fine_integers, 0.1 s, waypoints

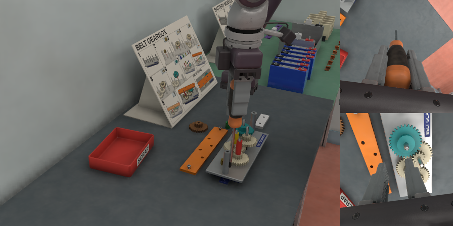R 415 23 986, 1 1 -100, -100 0 -1, 29. L 322 356 1181, 0 -1 -100, -53 85 0, 30. Base. Camera 127 1055 1541, 38 -79 -47, -90 -45 2
41483,2325,98615,-22084,22167,40,2892,32199,35559,118138,8632,-30166,85,2982,0,0,0

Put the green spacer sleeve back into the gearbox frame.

43655,-2404,98542,-22056,22242,12,2892,32249,35583,118142,8630,-30159,76,2072,29,-50,-1
